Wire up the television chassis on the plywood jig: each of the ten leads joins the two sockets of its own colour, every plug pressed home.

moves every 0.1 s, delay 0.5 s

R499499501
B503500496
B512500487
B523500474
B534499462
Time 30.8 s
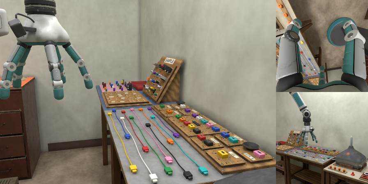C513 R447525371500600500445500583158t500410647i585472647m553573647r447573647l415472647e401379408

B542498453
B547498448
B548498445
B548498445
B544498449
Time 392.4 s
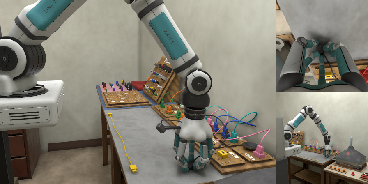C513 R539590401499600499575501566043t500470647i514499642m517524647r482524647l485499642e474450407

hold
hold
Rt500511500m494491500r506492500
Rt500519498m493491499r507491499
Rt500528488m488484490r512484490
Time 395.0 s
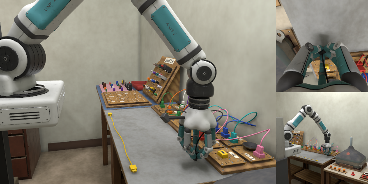C513 R542581404500600499576501565008t500490645i515500642m506511641r494511641l485499641e470446409

R527505540501515500500
R518509527501508500500
R508510513501503499500
R502506503
R500502500t500532471i464505467m482470467l536507467
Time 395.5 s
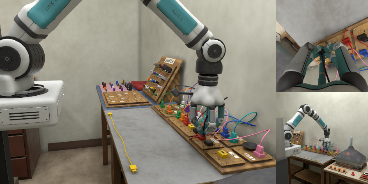C513 R557570424499600501596501527007t500490645i514501641m505511641r494510641l486499641e473448417

hold
R499499499
hold
Ri469504475m482470468l531506474
Ri502498498l498499497
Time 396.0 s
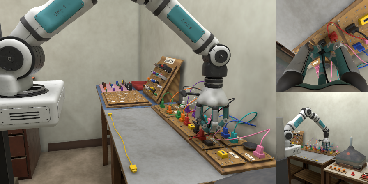C513 R561574429500600502597500522006t500490645i514501641m505511641r494510641l486499641e477453420

Ri509497500l491497500
Ri517495506l491497499
Ri520494508r519473469l491497499
Ri520493507l490496500
Ri521492505l494497501
Ri522492503l497498502
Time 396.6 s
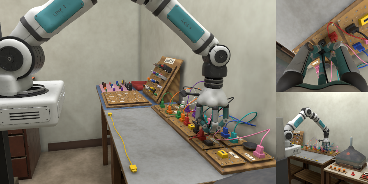C513 R561574429500600502597500522006t500489645i516499641m505510641r494510641l483498640e477453420

Ri522492501
Ri522492500
hold
hold
hold
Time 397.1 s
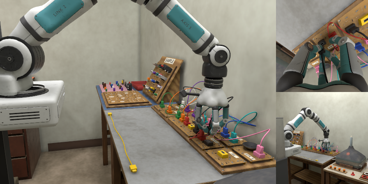C513 R561574429500600502597500523006t500489645i546489650m505510641r494509641l472494640e477453420

R500504500
R501509500501501499500
R500511500
R500509500
R499507500
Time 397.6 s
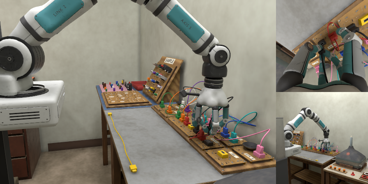C513 R561574429500600502597500523006t500489645i568482650m505510641r494509641l472494641e477453420

R499505499
R499504499
R499503499
R499502500
hold
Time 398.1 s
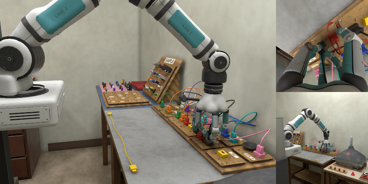C513 R561579430500600503598499522006t500489645i568481650m505510641r494509641l472494641e479456420

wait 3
R499502499
R499504499
R499506499
R499508500
R499509500
R498511500
